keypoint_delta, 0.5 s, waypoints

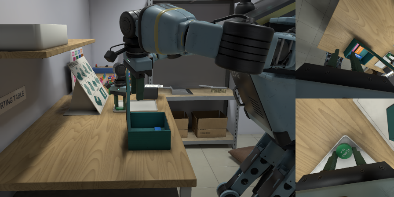R -148 420 1459, -1 100 -1, -84 0 55, 47. L -33 191 824, -1 97 24, -38 -23 90, 36. Base. Camera 439, 0 25 97, 100 1 0

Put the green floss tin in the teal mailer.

R500459500497500502505500497 L500500500 B500500500
